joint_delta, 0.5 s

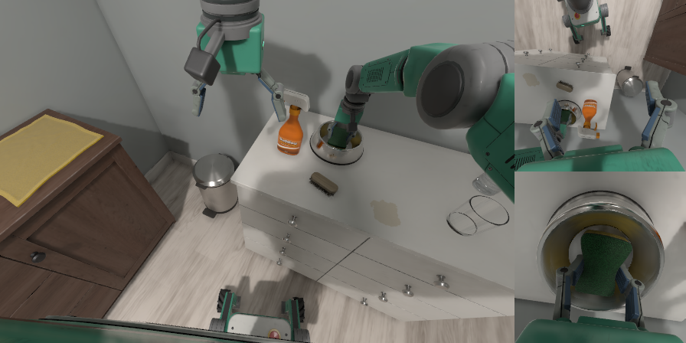R joints 95 -7 -4 38 6 -57 22, 686 -226 35, 0 0 -100, 32 95 0, 46. L joints 147 9 50 109 -36 -59 62, 396 64 336, 0 0 -100, 0 100 0, 116. Torso joints 360. Base. Head 6 53. Camera 119 7 555, 60 6 -80, 10 -100 0

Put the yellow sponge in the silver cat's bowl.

R500500500502500502499529 B500500500 E500499
